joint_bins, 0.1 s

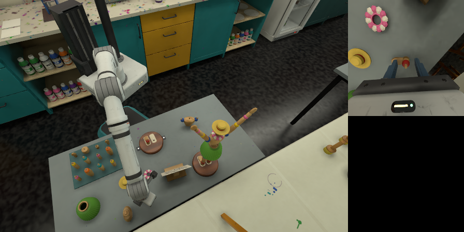R joints 32 67 63 0 50 49, 644 -367 746, 0 0 -100, 99 15 0, 47. Torso joints 487. Base. Camera 844 -414 1662, -35 46 -82, 79 61 1

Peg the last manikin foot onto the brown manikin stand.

128 128 129 128 128 128 18 128 128 128 128
